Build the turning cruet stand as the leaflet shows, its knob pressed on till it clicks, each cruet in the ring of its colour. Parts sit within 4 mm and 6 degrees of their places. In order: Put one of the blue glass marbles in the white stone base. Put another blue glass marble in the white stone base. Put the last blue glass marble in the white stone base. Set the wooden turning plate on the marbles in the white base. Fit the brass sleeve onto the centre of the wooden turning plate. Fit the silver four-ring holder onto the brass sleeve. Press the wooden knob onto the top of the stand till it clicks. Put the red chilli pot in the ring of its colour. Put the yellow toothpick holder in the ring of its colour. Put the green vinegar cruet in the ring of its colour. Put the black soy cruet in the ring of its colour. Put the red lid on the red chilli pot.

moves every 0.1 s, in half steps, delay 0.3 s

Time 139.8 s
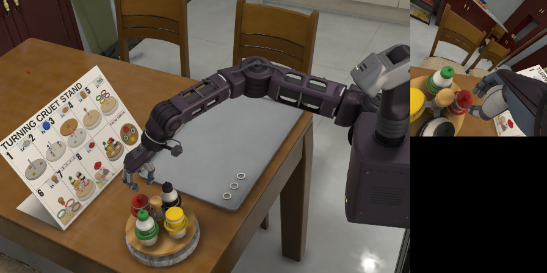C540 R440732484500600500407500463023t513521604i520557605m505557606r492534555l482533549e516689529

R576442545e560470563
R561454534e547478544
R540472521
hold
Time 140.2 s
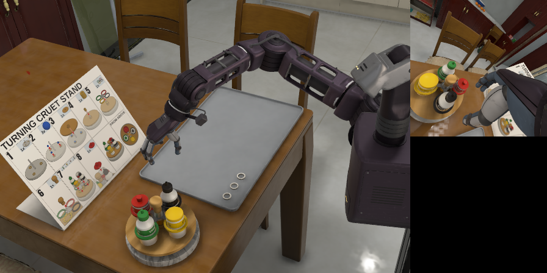C540 R456718495499600500407499463059t513504604i520575605m505575606r492534556l482533550e527680545

R506496502
hold
hold
hold
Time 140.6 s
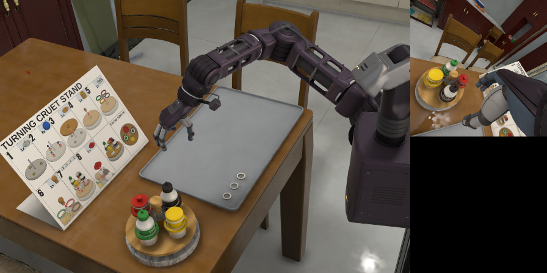C540 R462713498500600500407500463060t513503604i520575605m505576605r492534556l482533550e534677551

hold
hold
hold
hold
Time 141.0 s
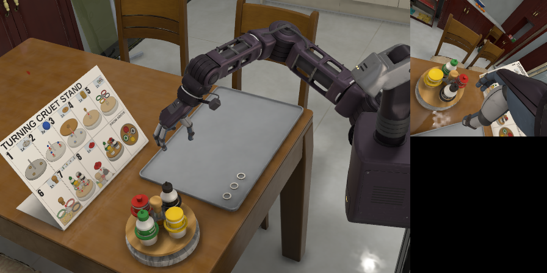C540 R462713499500600500407500463060t513503604i520575605m505576605r492534556l482533550e534677551

hold
hold
hold
hold
